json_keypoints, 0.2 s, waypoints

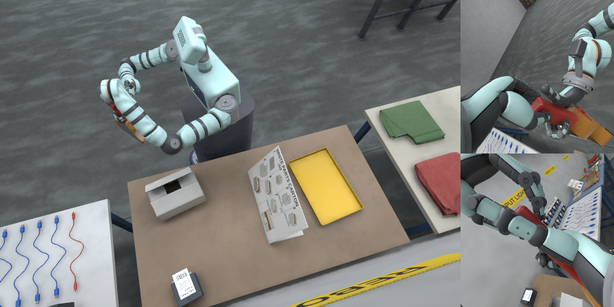R 461 34 487, 3 100 3, 99 -2 -11, 20, tips 100 -4 37, 16 27 67, 4 31 57. L 461 -22 543, 0 0 -100, -42 91 0, 16, tips 14 -25 104, 18 -53 105, 5 -53 105. Base. Camera 420 828 1480, -23 -37 -90, -83 56 -2
{"right": {"points": [457.7, -85.7, 483.1, 440.9, 34.6, 489.3, 481.1, 33.7, 485.0], "thumb": [100.2, -3.9, 37.5], "index": [16.1, 26.8, 67.2], "middle": [4.4, 31.4, 56.7]}, "left": {"points": [460.8, -21.7, 662.8, 453.2, -5.5, 542.8, 468.3, -37.9, 542.8], "thumb": [14.2, -24.5, 104.1], "index": [18.5, -53.0, 104.7], "middle": [5.1, -52.7, 104.9]}, "base": [0.0, 0.0, 0.000]}

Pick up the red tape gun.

{"right": {"points": [457.8, -85.9, 483.0, 438.9, 34.4, 489.1, 482.2, 33.6, 484.5], "thumb": [99.9, -5.0, 36.7], "index": [16.0, 26.4, 66.7], "middle": [4.5, 35.0, 53.1]}, "left": {"points": [460.6, -22.1, 662.3, 455.9, -12.5, 542.4, 464.6, -31.1, 542.3], "thumb": [15.2, -41.5, 98.1], "index": [17.5, -41.0, 100.7], "middle": [5.1, -47.7, 102.9]}, "base": [0.0, 0.2, 0.000]}
